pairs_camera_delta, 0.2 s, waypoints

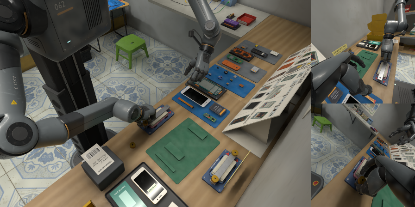R -49 80 945, 1 64 77, 62 -60 50, 31, tips 16 23 123, 26 70 124, 6 71 124, -13 40 67. L 150 -116 953, -48 61 63, -9 -75 66, 38, tips 17 -9 124, 27 -83 125, 6 -44 75, -13 -40 67. Base. Camera 819, 2 -66 -75

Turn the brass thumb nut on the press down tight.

R: position x=+1 y=+0 z=-1 rotation rx=+1.0 ry=-9.7 rz=-10.7 grip=+1 thumb thumb_x=+0 thumb_y=+0 thumb_z=+0 index index_x=+0 index_y=+0 index_z=+0 middle middle_x=+0 middle_y=+0 middle_z=+0 ring ring_x=+0 ring_y=+0 ring_z=+0 | L: position x=+0 y=-1 z=+0 rotation rx=-0.1 ry=+0.0 rz=+0.0 thumb thumb_x=+0 thumb_y=+0 thumb_z=+0 index index_x=+0 index_y=+0 index_z=+0 middle middle_x=+0 middle_y=+0 middle_z=+0 ring ring_x=+0 ring_y=+0 ring_z=+0 | base forward=+0 left=+0 turn_left=+0.0
